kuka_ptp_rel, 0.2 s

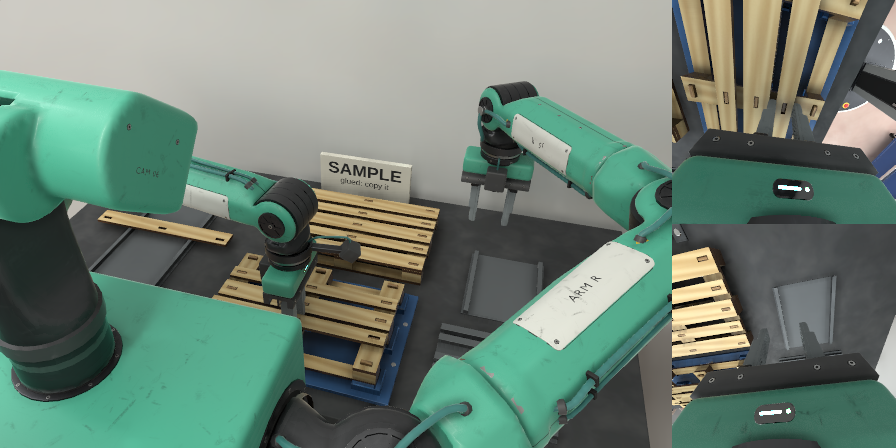R joints 106 39 -108 76 -76 85 34, 701 -299 128, 0 0 -100, 0 -100 0, 45. L joints 90 16 -92 114 89 -88 8, 432 -28 62, 0 0 -100, -100 0 0, 24. Torso joints 547. Base. Camera -162 -291 731, 76 24 -60, 30 -96 -1

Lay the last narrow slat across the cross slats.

L: PTP_REL {A1 -0.41, A2 -0.14, A3 -0.34, A4 -0.11, A5 -0.54, A6 0.25, A7 0.04}
L: GRIP(0.0)
